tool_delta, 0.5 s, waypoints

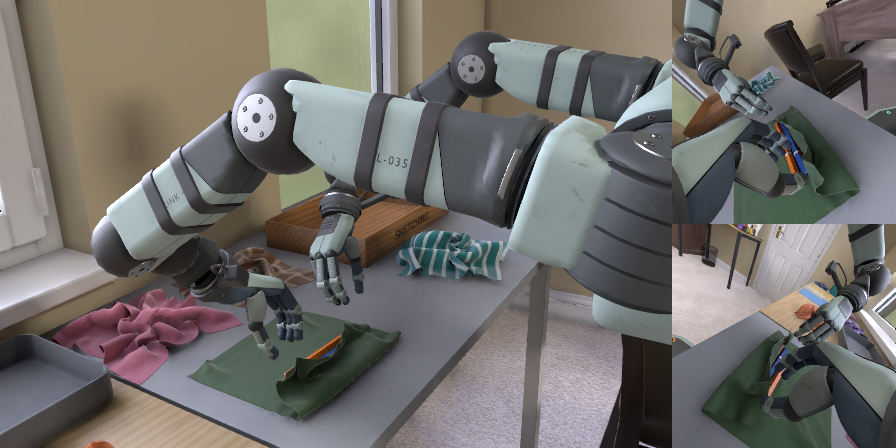R 2 403 851, 25 94 -23, -58 -4 -81, 33, tips 13 16 105, 20 62 105, 5 62 105, -8 34 56. L -85 405 717, 32 94 -15, -53 4 -85, 33, tips 12 -17 104, 18 -62 105, 3 -62 105, -11 -63 102. Base. Camera 1223, -1 33 94, 100 4 0

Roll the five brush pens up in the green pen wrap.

R499500500500500500501t500499500i500500500m500500500r500500500 L499501500500500500501t500500500i500500500m500501500r500500500 B500500500
